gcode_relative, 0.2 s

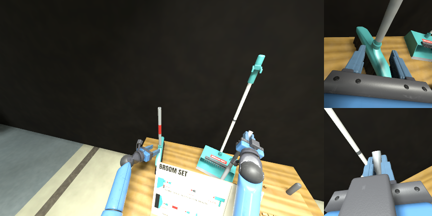R 567 -439 396, 88 -48 -6, -48 -85 -23, 17. L 670 51 157, 67 -63 -38, -63 -76 14, 56. Base. Head 0 34. Camera 119 0 876, 82 0 -57, 0 -100 0

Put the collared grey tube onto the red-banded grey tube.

T1 G91 G1 X-0.3 Y0.0 Z7.3 A0.0 B0.0 C0.0 S0.4
T2 G91 G1 X0.1 Y0.0 Z7.3
